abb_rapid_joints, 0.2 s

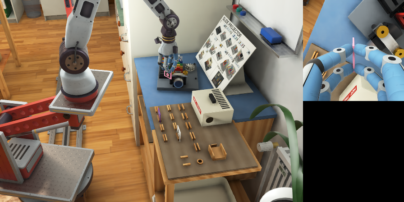R joints -24 18 124 0 37 -29, 676 175 158, 0 0 -100, 60 80 0, 0, tips 19 -7 146, 18 8 146, -18 8 147, -18 -7 146. Torso joints 412. Base. Camera 821 -1081 924, -14 78 -61, 99 17 -1
MoveAbsJ [-24.0,18.0,124.3,-0.3,37.5,-29.2], vmax, fine, tool0;
g_MoveTo 0.0;
Set_thumb [18.7,-6.9,146.3];
Set_index [18.4,8.0,146.1];
Set_middle [-18.4,7.6,146.5];
Set_ring [-18.4,-7.2,146.5];
Set_torso [411.5];
Set_base [0.0,0.0,0.0];

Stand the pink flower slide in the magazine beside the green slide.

MoveAbsJ [-31.2,17.0,120.0,0.5,42.5,-37.4], vmax, fine, tool0;
Set_thumb [18.7,-1.3,143.5];
Set_index [18.4,1.0,143.0];
Set_middle [-18.4,-1.6,142.6];
Set_ring [-18.4,1.1,142.7];
